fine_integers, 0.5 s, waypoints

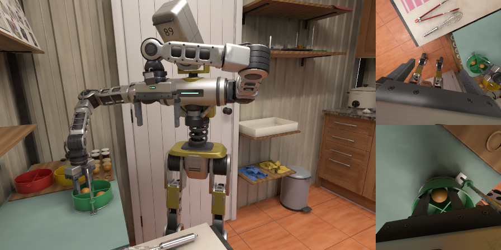R 325 -418 45, 0 0 -100, -99 13 0, 45. L 403 -31 364, 0 0 -100, 0 -100 0, 110. Base. Camera 983 212 503, -94 -24 -23, -24 97 -3
32500,-41783,4468,-20682,23639,-55,4487,40280,-3123,36368,-31414,-8,4,11000,0,0,0

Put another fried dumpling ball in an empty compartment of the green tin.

31671,-43586,13763,-21338,23038,0,5087,40250,-3104,36388,-31416,-8,-4,11000,-2,1,3
